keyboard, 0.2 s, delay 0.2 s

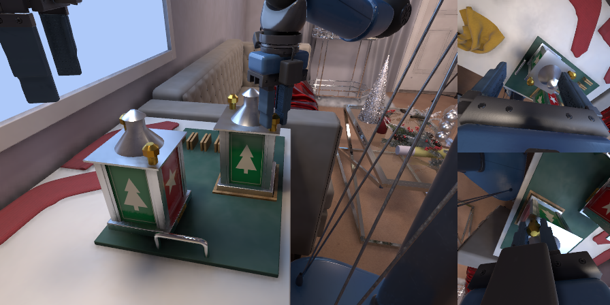R 86 202 465, 0 100 0, -89 0 -46, 25. L -209 82 318, -4 100 2, -23 -3 97, 94. Base. Camera 1179, 0 51 86, 100 0 0

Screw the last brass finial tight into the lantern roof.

R> e23 x9
